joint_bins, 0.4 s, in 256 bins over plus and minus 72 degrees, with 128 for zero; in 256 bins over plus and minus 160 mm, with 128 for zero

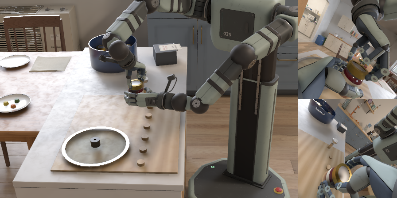R joints 114 12 4 55 -63 -104 -117, 495 -243 1019, -1 -2 -100, -100 3 1, 50, tips 13 10 104, 20 73 105, 5 71 105, -8 36 47. L joints 85 -15 21 48 -56 1 29, 497 -239 984, -49 -86 -14, -87 50 -1, 71, tips 13 2 104, 18 -81 105, 3 -81 105, -11 -82 102. Torso joints 772. Base. Camera 1677 671 1792, -71 -51 -49, -56 82 -5

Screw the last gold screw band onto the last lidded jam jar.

129 126 125 129 129 129 125 111 128 128 128 128 128 128 128 128 128 128 128 128 128 128 128 128 128 128 128 224 128 128 128 128 128 128 128 128 128 128 128 128 128 128 128 128
